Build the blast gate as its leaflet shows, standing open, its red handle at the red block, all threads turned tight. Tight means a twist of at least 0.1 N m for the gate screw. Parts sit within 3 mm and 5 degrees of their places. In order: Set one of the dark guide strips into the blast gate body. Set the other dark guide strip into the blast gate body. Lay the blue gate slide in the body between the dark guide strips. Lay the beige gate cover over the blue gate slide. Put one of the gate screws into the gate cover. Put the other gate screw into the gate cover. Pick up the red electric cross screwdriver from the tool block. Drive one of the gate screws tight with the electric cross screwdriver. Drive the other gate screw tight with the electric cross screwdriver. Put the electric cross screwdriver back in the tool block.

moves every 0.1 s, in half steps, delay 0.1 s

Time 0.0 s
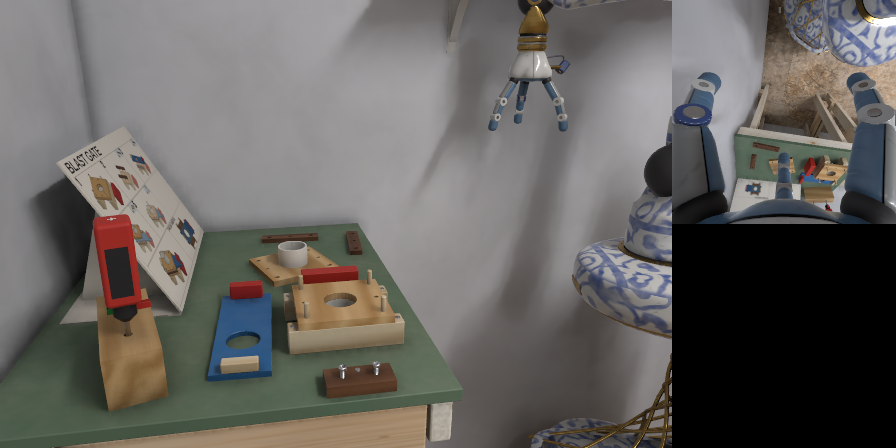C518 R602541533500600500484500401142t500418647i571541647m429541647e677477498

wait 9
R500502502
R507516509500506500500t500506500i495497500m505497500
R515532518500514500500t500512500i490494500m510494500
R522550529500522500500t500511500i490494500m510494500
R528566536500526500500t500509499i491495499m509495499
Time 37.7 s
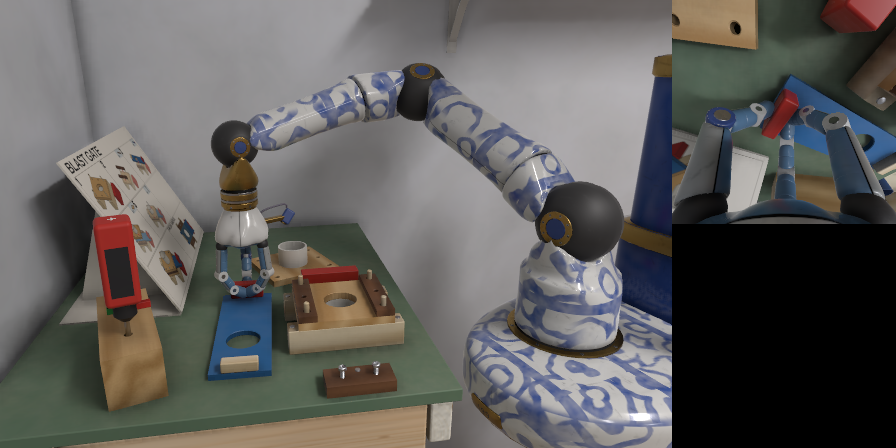C518 R460599450500600500512500401010t500480645i505508641m495507642e536520475

R498476499
R494460499
R490448498
R484436497i480484482m521482481
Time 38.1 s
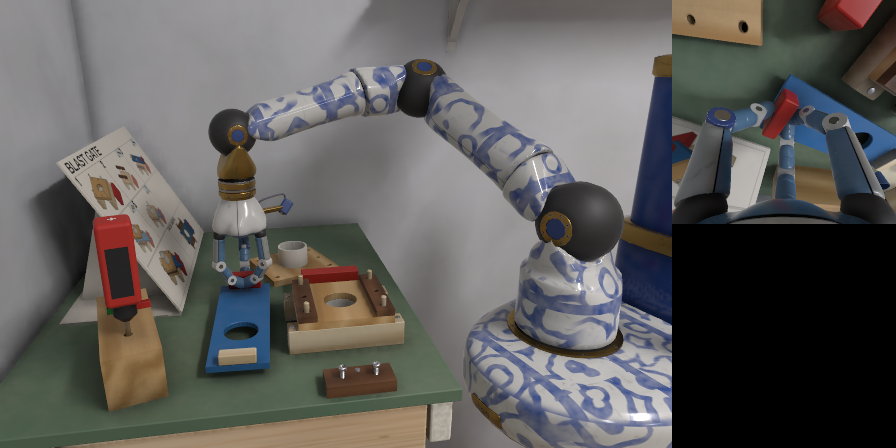C518 R458591450500600500512500401010t500480645i505508641m495508642e536517473

R484432497
R491436500
R503442503
R516446507m522483480
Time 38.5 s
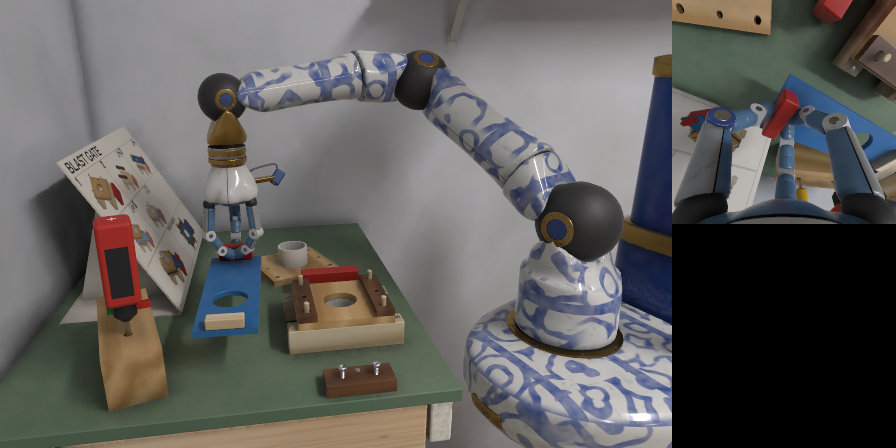C518 R457578450500600500512500401010t500480645i505508641m495508642e536514470

R528450511498498499500
R541452512
R553454513
R567458513498500499500e565462508
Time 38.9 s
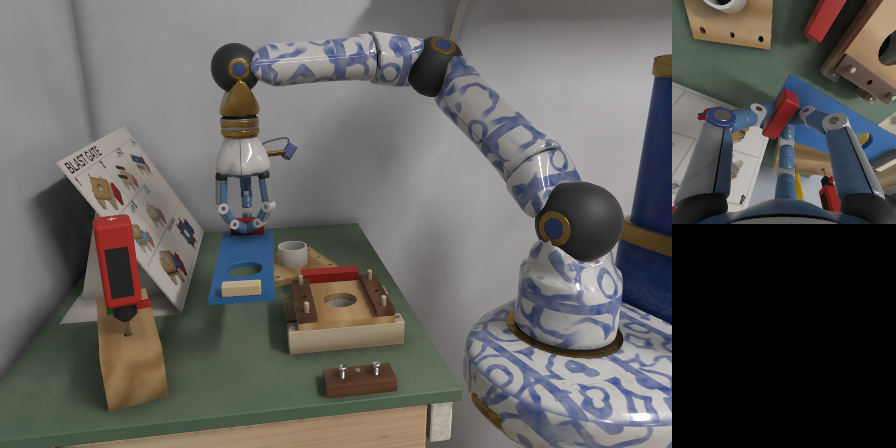C518 R465568452500600500513500401010t500480645i505508641m495508642e544508471

R575464510496498498500e574462507
R581470506495498498500e578466507
R583474505495498498500
R576482506
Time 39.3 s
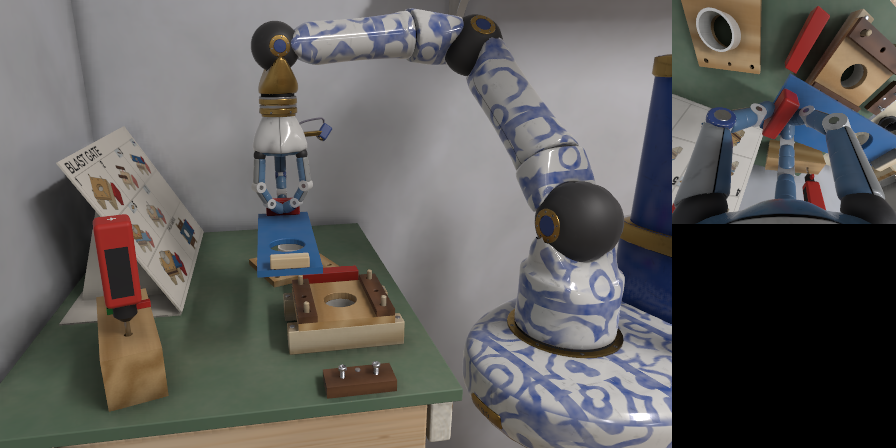C518 R481562454500600498514498401010t500480645i505508641m495508642e561500473

R565492508496498498500
R550506510
R540516514
R525530518
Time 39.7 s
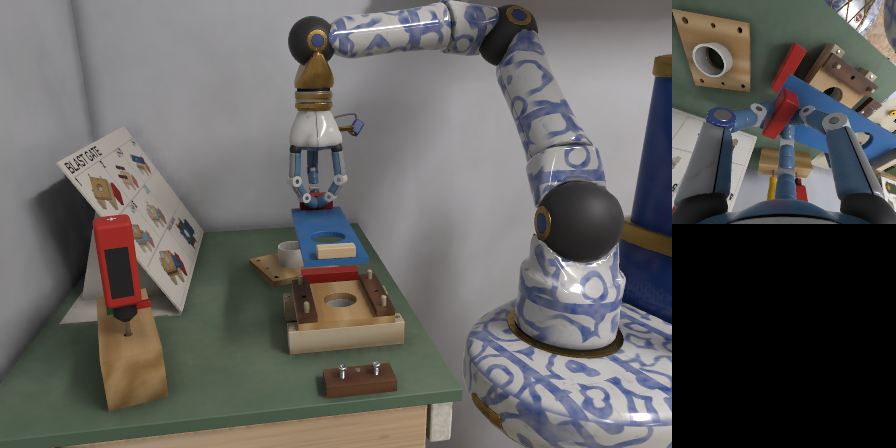C518 R492563456500600497515497401010t500480645i505508641m495508642e573498474

R512544521
R504556520496498498500
R501560516
R501552512
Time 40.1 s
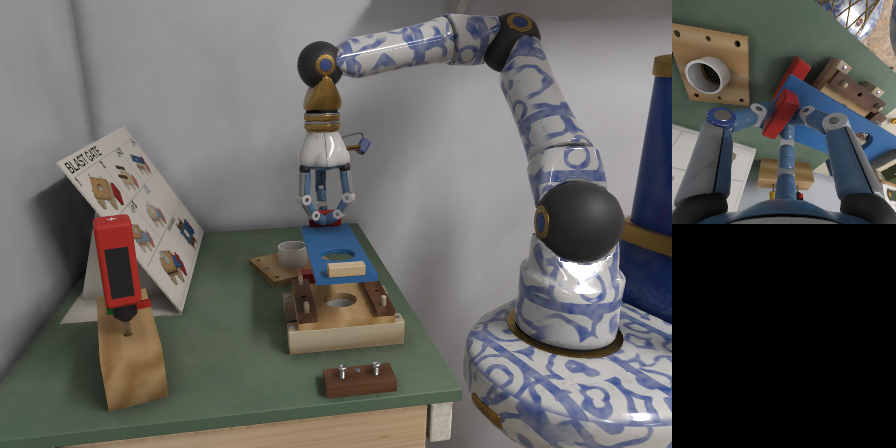C518 R494574461501600495516495401010t500480645i505508641m495508642e573502478

R500538504
R500522500
R500512500
hold
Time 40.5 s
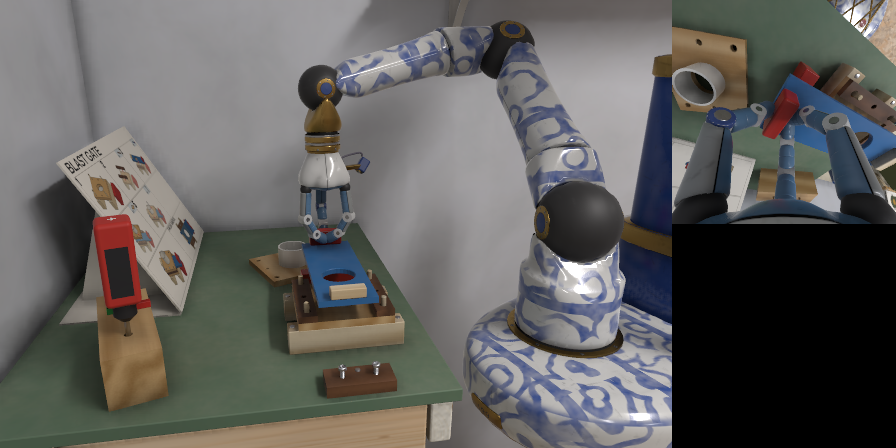C518 R494580461501600496516495401010t500480645i505508641m495508642e573503480

R500502500
hold
hold
hold
R503504499
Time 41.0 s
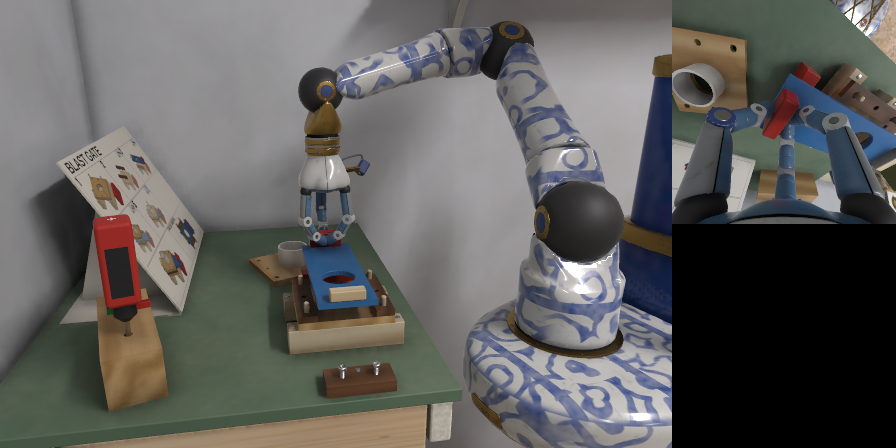C518 R494580461501600496516496401010t500480645i505508641m495508642e572504480

R503510499500502500500
R503514497
R502514496502500501500
R503514499
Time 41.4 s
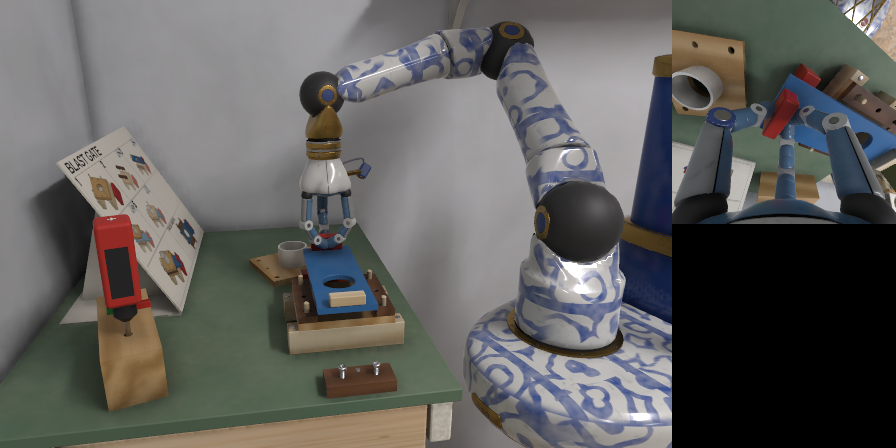C518 R495583461501600496515496401010t500480645i505508641m495508642e572504480

R502514501
R500516500
R498516499
R500510500
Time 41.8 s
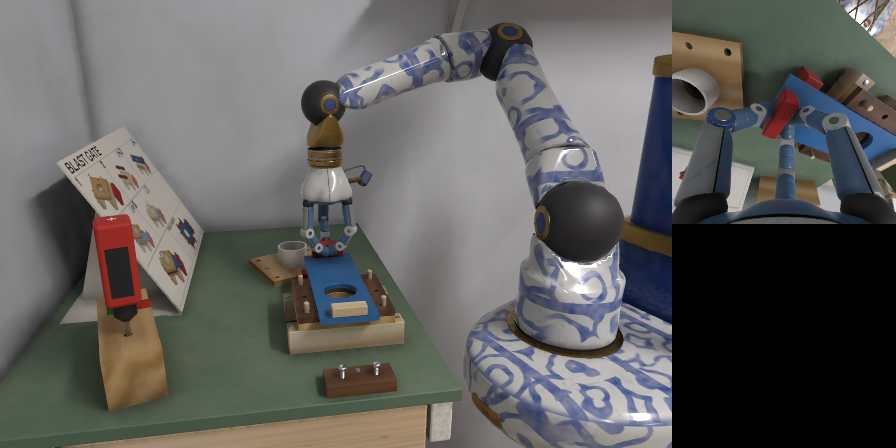C518 R495586461501600497515497401010t500480645i505508641m495508642e572505481

hold
hold
hold
R500502500t500514494i489491492m512490491
Rt500501500i499500500m501500500
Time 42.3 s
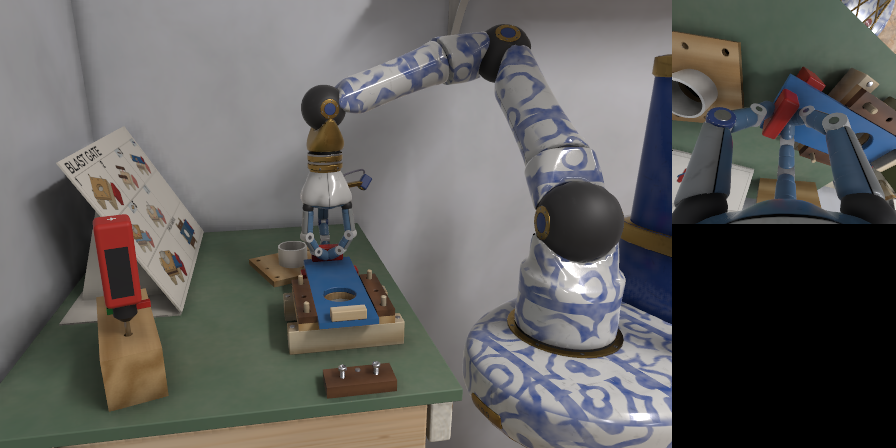C518 R495587461501600497515497401010t500480645i505508641m495508642e572505481

Rt500499500i501500500m499500500
Rt500499500i501500500m499500500
Rt500498499i501500499m499500499
Rt500498500i502500500m498500500
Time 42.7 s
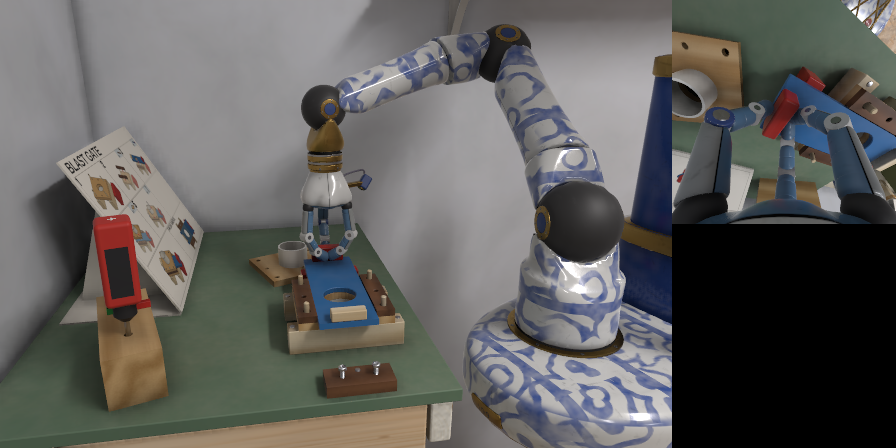C518 R495587461501600497515497401015t500478646i507510642m493510643e572505481

R500500500t500493500i512504502m487505501
Rt500492501i517505504m482506503
Rt500495501i515504504m485504503
Rt500500501i508502503
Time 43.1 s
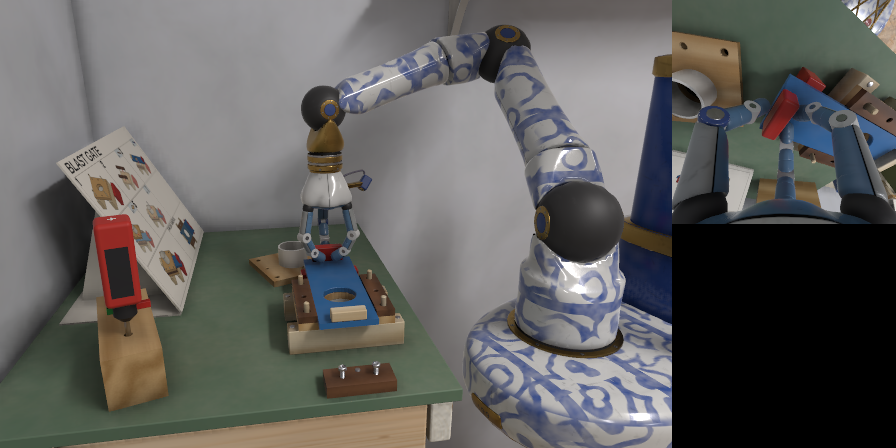C518 R495587461501600497515497401035t500471646i519513644m481514645e572505481

Rm498500501
Rt500502500
hold
hold
R500480500t500494500i505503500m495503500
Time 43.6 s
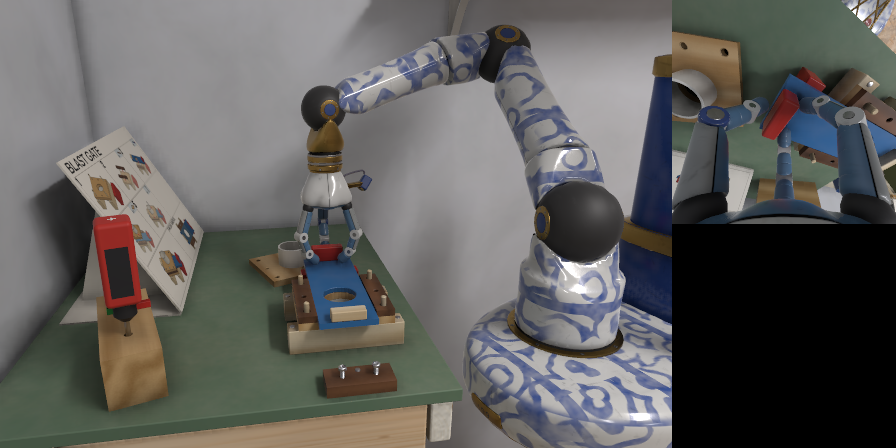C518 R495587461501600497515497401040t500472646i524514647m476514646e572505481

R500460500500502500500t500488500i510506500m490506500
R498456504500510500500t500484500i514508500m485508500
R493466510500520500500
R485474524501530498500
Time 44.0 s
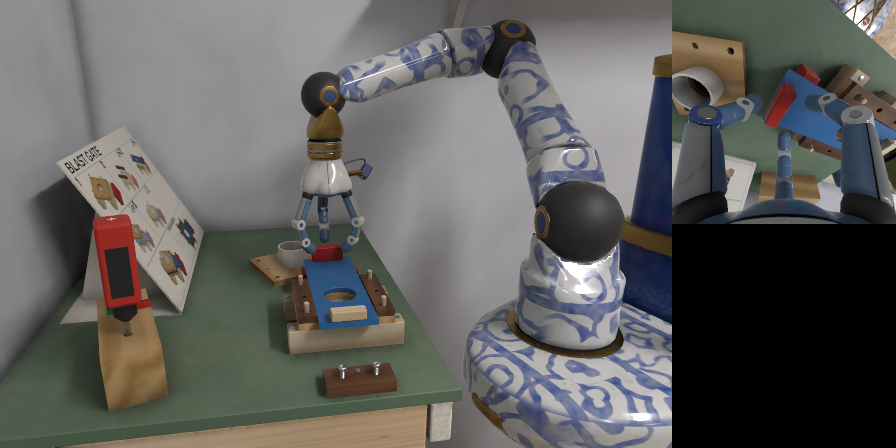C518 R494580462500600497510497401064t500459647i534520647m466520646e573502479

R477480536501542498500
R469488548503554499500
R465494557503560499500i501500500
R465496557503560499500
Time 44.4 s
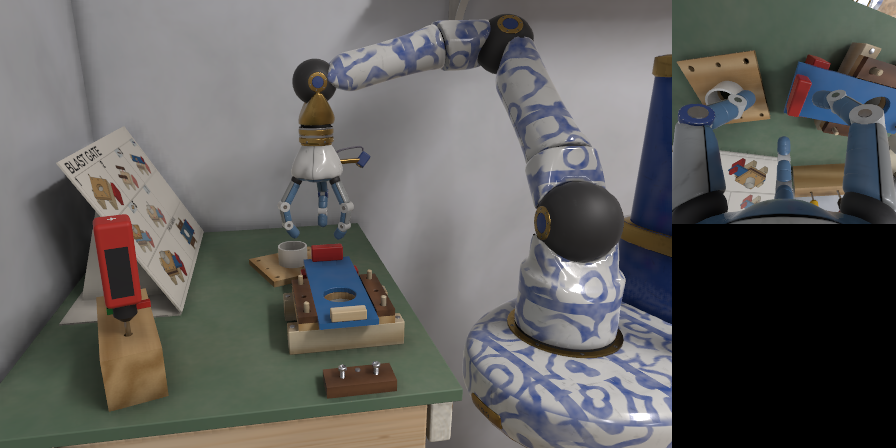C518 R489576470500600498477498403073t500455646i538522647m461522646e569501477

R466498555502556501500
R469502548502552501500
R474508543503546499500
R476514538503542499500
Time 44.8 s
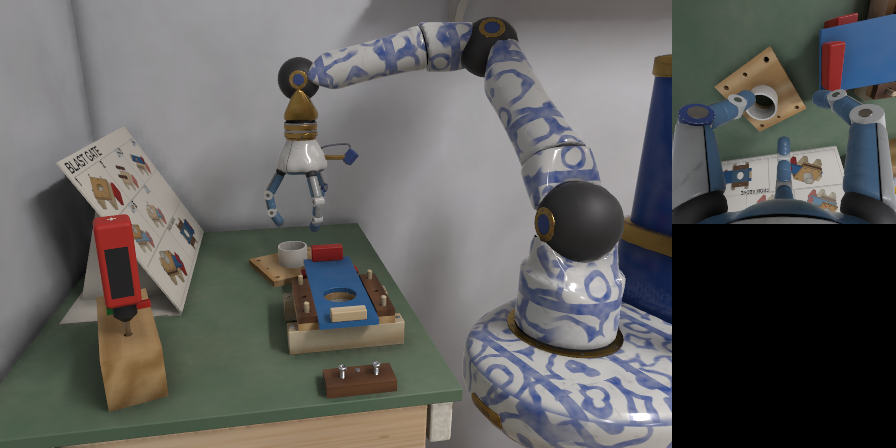C518 R482576481500600498441498420073t500455646i539522647m461522646e562503477

R479518532503538499500
R484524526503538499500
R488530521502536501500
R492532512502528501500
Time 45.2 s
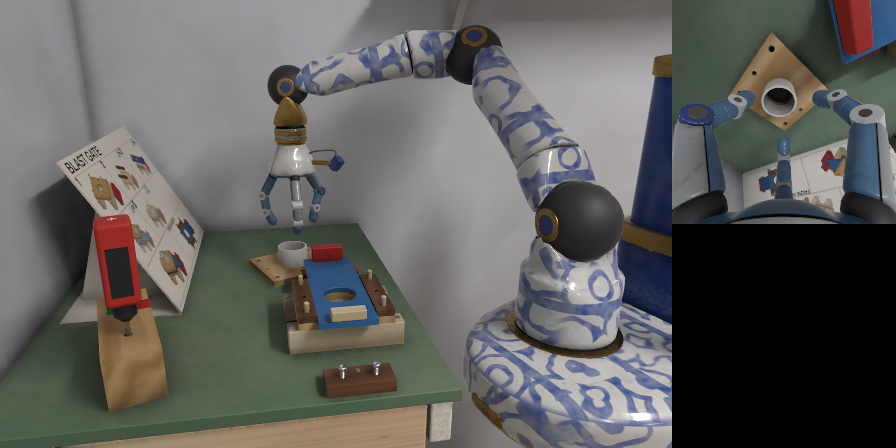C518 R478581487500600499420500440073t500455646i539522647m461522646e557506478

R495528506502520501500
R497520501
R500512500
R501506498500500500500
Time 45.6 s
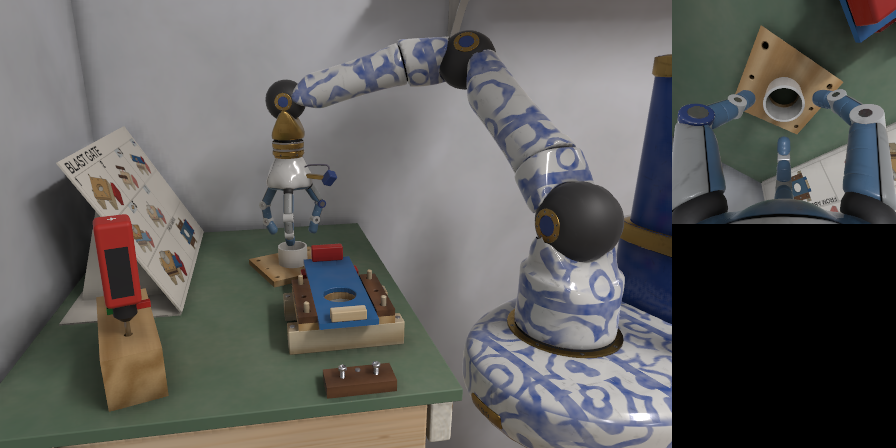C518 R477586489500600500414500450073t500455646i539522647m461522646e556507478

R501504498
R500502500
hold
hold
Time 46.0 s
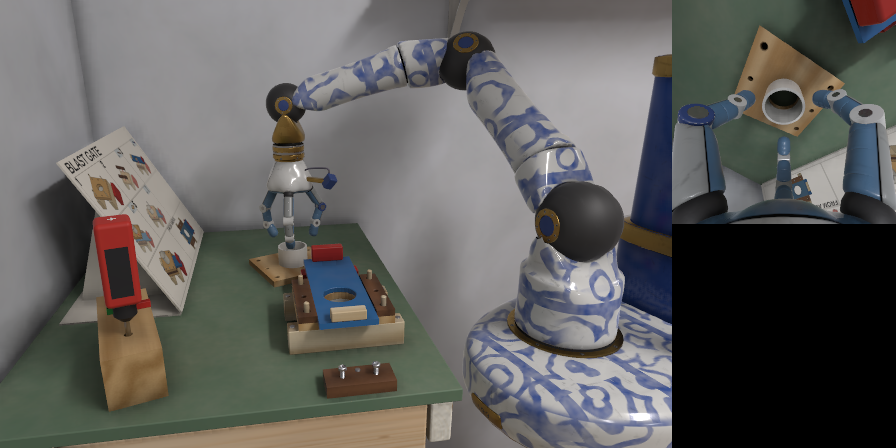C518 R477587489500600500413500450073t500455646i539522647m461522646e556508478

hold
R500516500
R497534501
R497540501
R500534500
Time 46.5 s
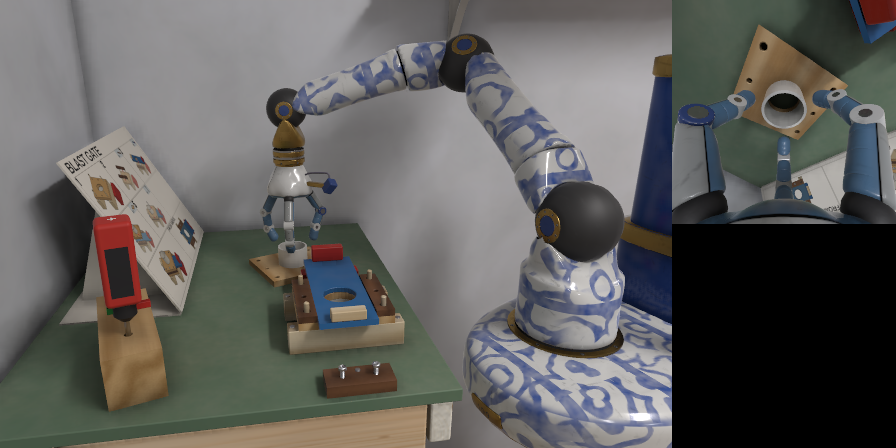C518 R477591489500600500414500450073t500455646i539522647m461522646e555510480

R500524500
R500518500
hold
hold
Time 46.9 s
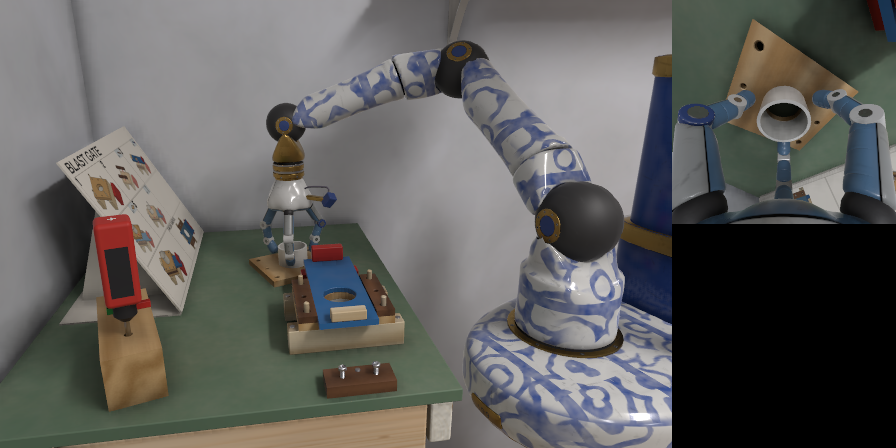C518 R477596489500600500414500450073t500455646i539522647m461522646e554511481

hold
R500500500t500505500i495497500m505497500
Rt500511500i490494500m510495500
Rt500512500i490494500m510494500
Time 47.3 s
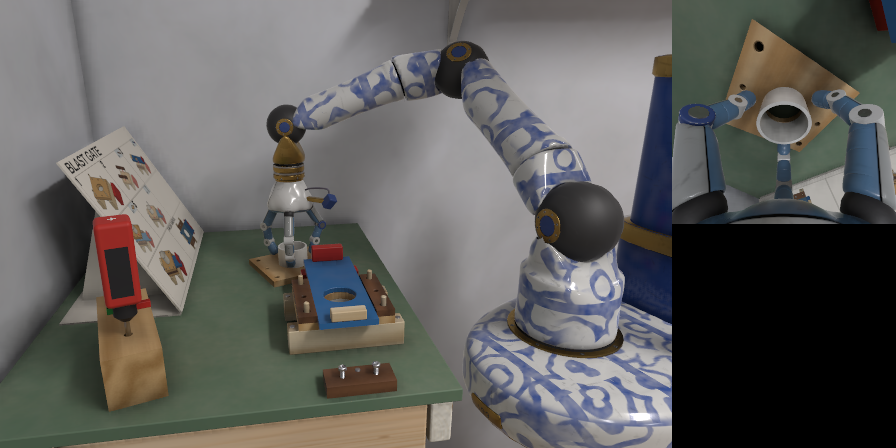C518 R477596489500600500413500450065t500460647i535520647m464520646e554511481

Rt500512500i489494500m510494500
Rt500502499i497498499m502499499
Rt500512496i484490494m515491495
Rt500523490i471483484m528484486
Rt500529487i465480479m534480481
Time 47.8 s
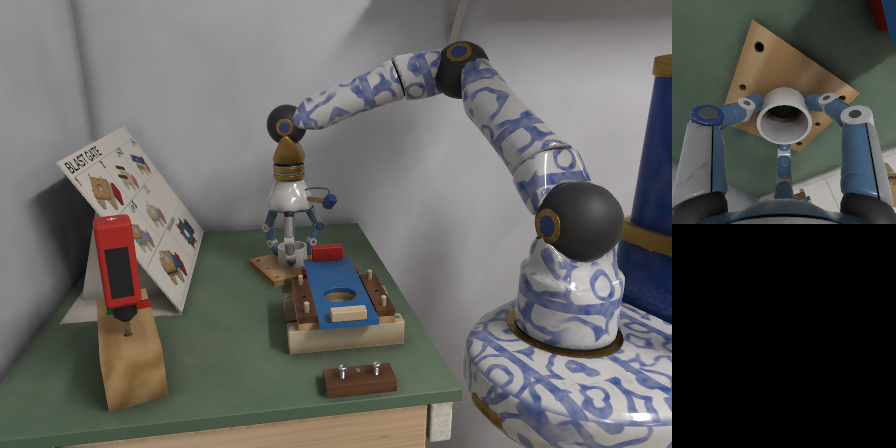C518 R477596489500600500413500450052t500466646i529517647m470517646e554511481

Rt500528488i466480481
Ri467480481m533481482
hold
hold
R500488500
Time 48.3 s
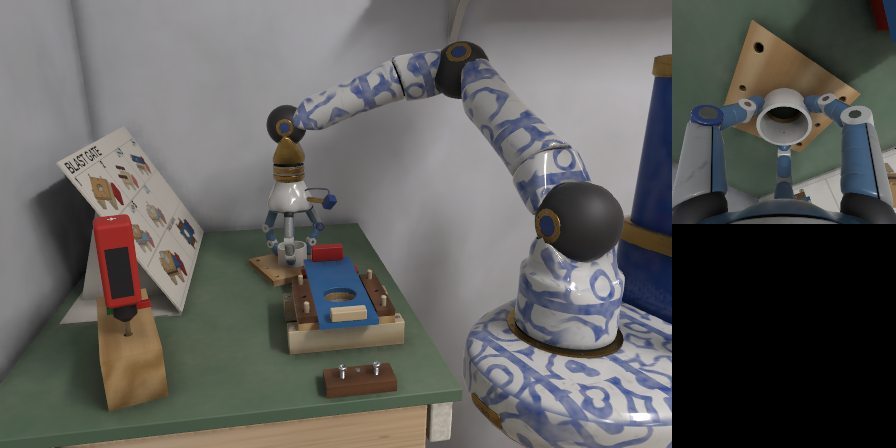C518 R477596489500600500413500450051t500467646i528517646m471517646e554511481

R500478500
R500460500
R501446498
R503428499
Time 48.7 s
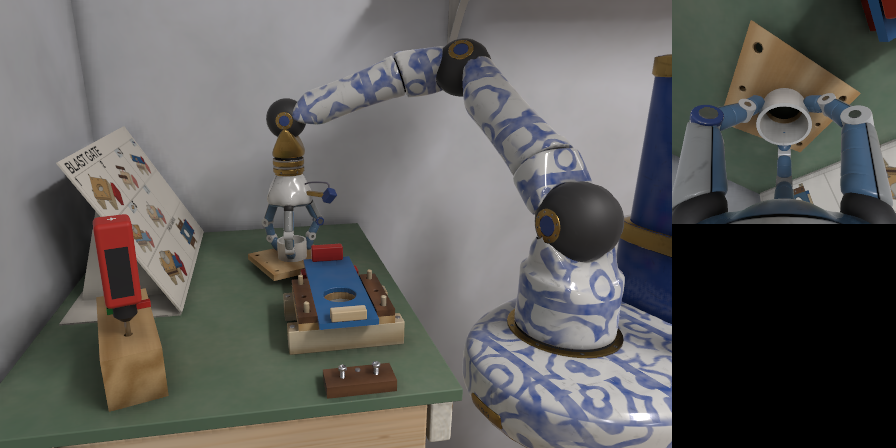C518 R477591489500600500413500450051t500467646i528517646m471517646e556509479

R504420495
R506424492
R508434486
R513450482
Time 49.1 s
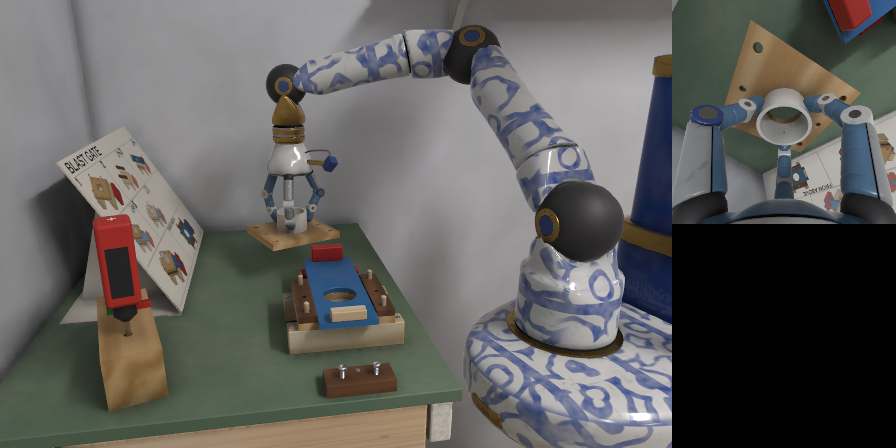C518 R478575487500600500414500450050t500467646i528517646m471517646e559503475

R516464474501502498500
R520478461500508500500e520468472
R526488448500512500500e525464465
R532494429498518499500e528460458
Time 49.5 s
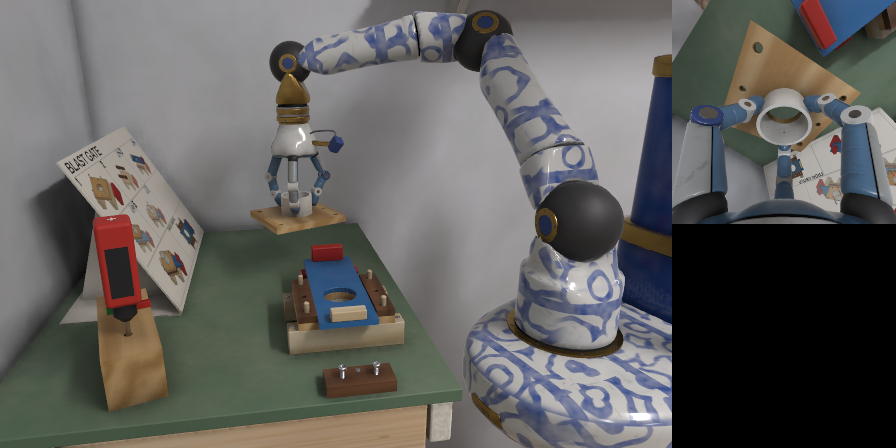C518 R481568480499600500412500453050t500467646i528517646m471517646e563496470

R533496414498524499500
R532496400499526497500
R532498396501526498500m532479481
R530500395498526499500
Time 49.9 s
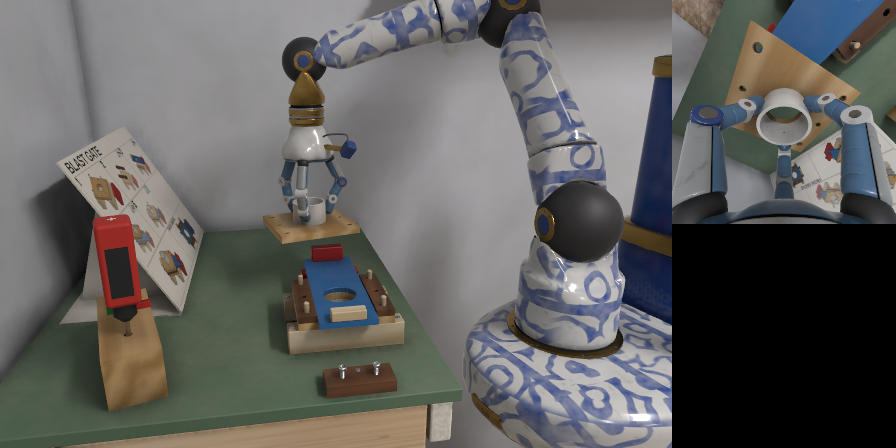C518 R489568462500600501405500468050t500467646i528517646m471517646e569487457

R532502396498526499500
R531504400498518499500
R529508403498508499500e514474432
R524514419e509480442
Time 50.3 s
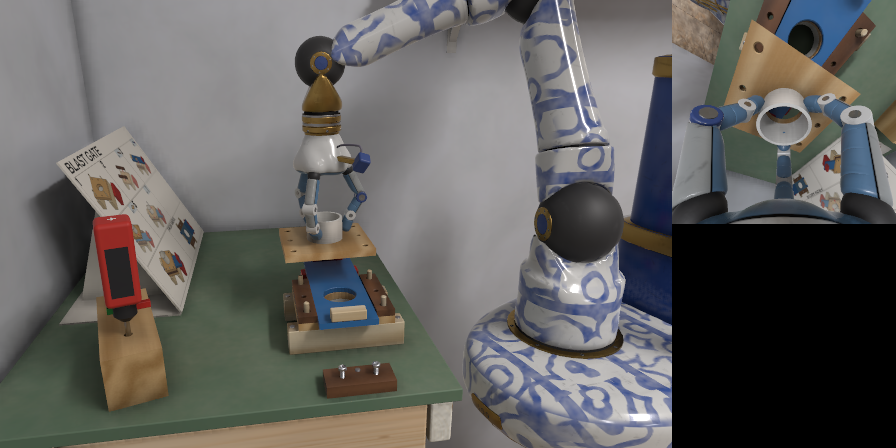C518 R495569441500600501401500483050t500467646i528517646m471517646e573480442

R519518434498502499500e505488460
R512520455
R508522473
R503518488
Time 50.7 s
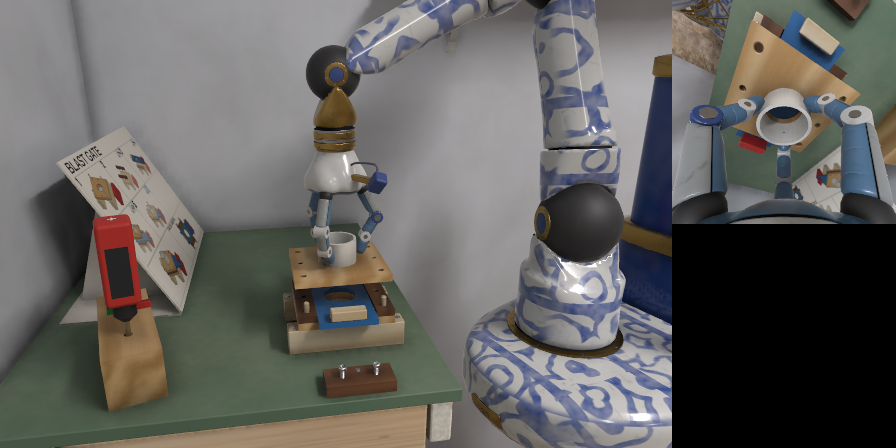C518 R499573428500600501401500485050t500467646i528517646m471517646e573479437

R502512496
R500506500
R500502500i468480482
hold
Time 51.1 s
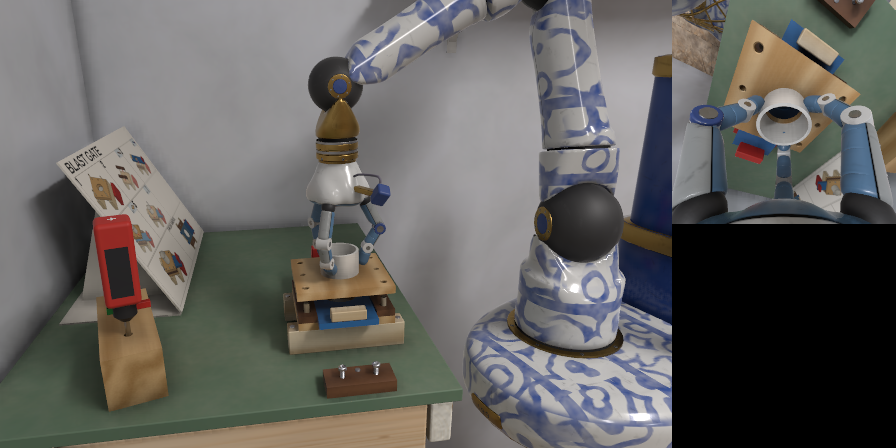C518 R499576427500600500401500485050t500467646i528517646m471517646e573479438

hold
hold
R500506500502498501500
R500512500
R500514500
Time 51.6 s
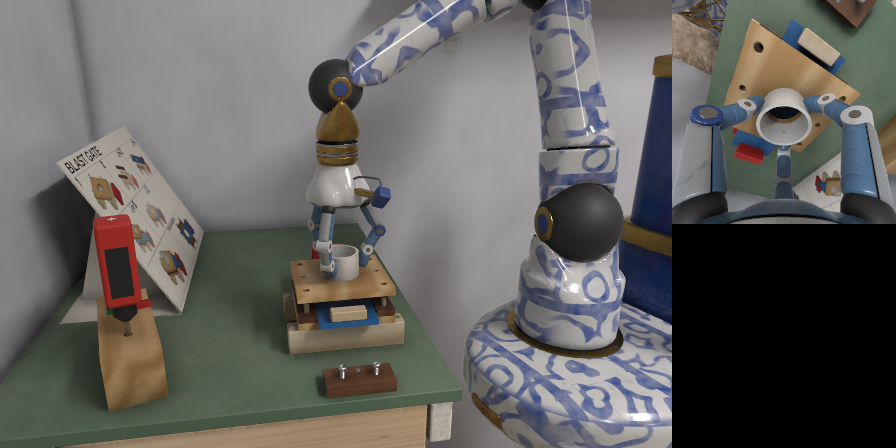C518 R500578427500600501401500484050t500467646i528517646m471517646e572479438

R500516500
R501518498
R500520500
R500514500
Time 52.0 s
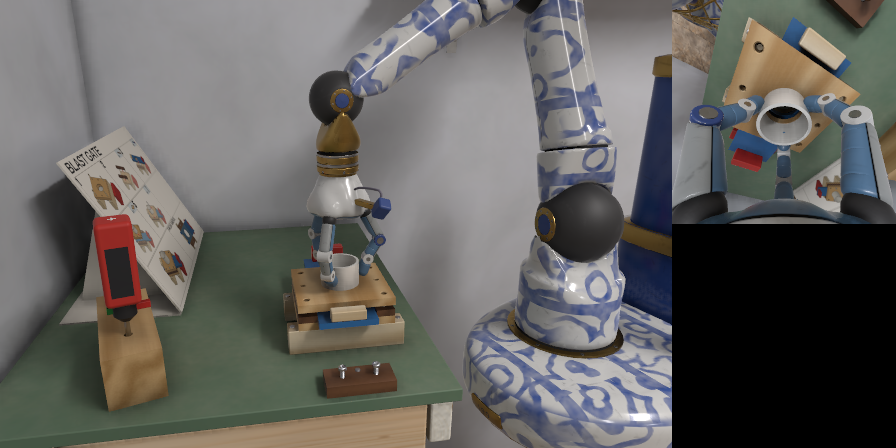C518 R500582427500600501401500484050t500467646i528517646m471517646e570480440

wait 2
Rt500521492i475483488m526485488
Rt500507498i491494497m509494497
Rt500499500i500500501m499500500
Rt500499500i501501500
Rt500499500i501501500m499501500
Rt500498500i502501500m499501500
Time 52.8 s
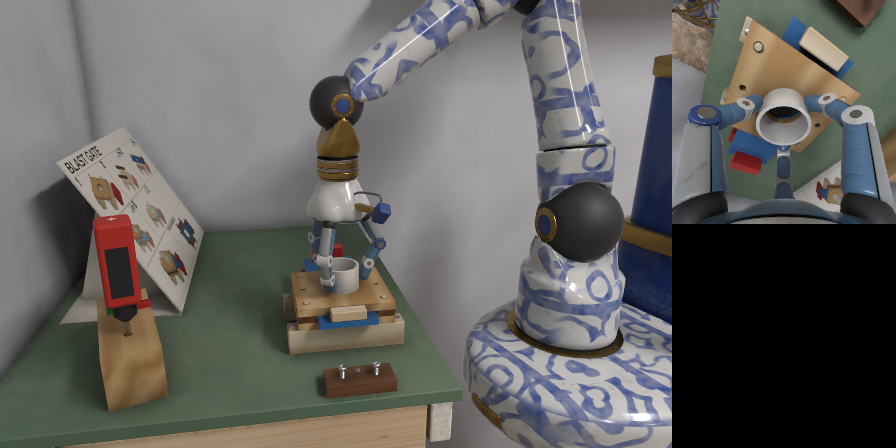C518 R500582427500600501401500484056t500464646i531518646m468518646e570480440

Rt500495500i505503500m496503500
Rt500494500i506503500m495503500
hold
hold
Rm499500501
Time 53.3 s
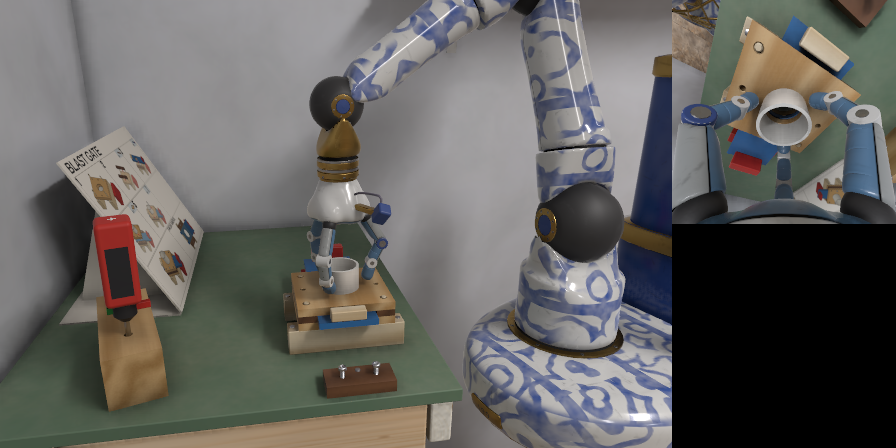C518 R500582427500600501401500484068t500458646i536521646m464521646e570480440

Rm500500501
Rt500500501
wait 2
R500478500t500505500i496497500m505497500
R499458502t500511500i491494501m510495500
R501446498t500513500i490494501m511494500
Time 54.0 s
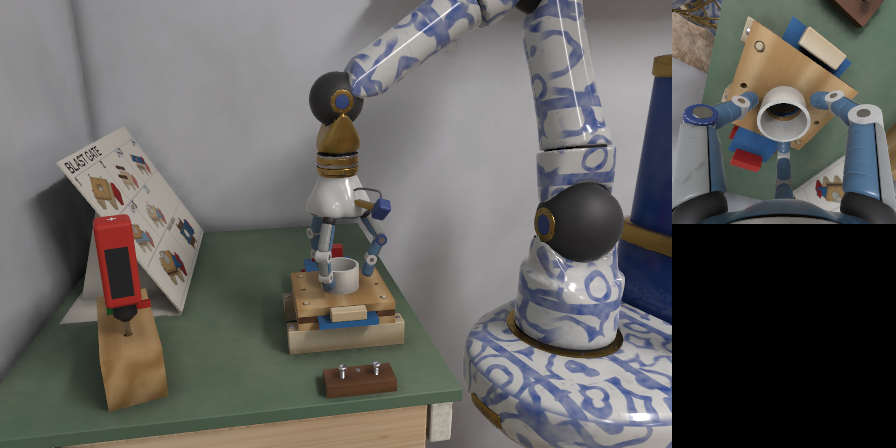C518 R499578427499600501401500484060t500462647i533519646m467519647e572479438

R502448496500500500500t500513500i490494500m511494500
R503454488t500498500i488494500m499501500
R506464481500498500500t500502499i496498499m502499499
R508476473t500513495i485492493m515491493
